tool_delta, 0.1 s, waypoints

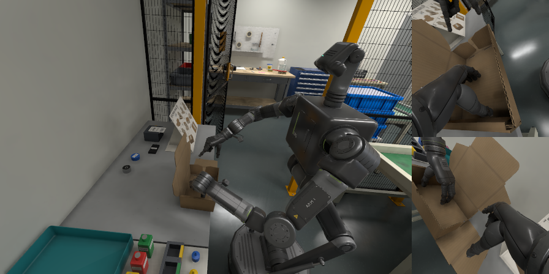R 51 610 857, -28 96 -10, -88 -29 -36, 71, tips 15 -12 123, 15 105 124, 7 44 74, -10 40 66, -21 39 60. L 11 707 647, -2 100 2, 16 2 -99, 87, tips 15 4 124, 21 -98 125, 4 -97 125, -12 -99 121, -28 -98 105. Base. Camera 1523, 3 49 87, 100 -5 0

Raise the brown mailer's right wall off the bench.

R485453511476489524499t500500500i500500500m500500500r500501500l500500500 L502502514497502499502t501498500i500499500m497489500r500500500l500500500 B500500500
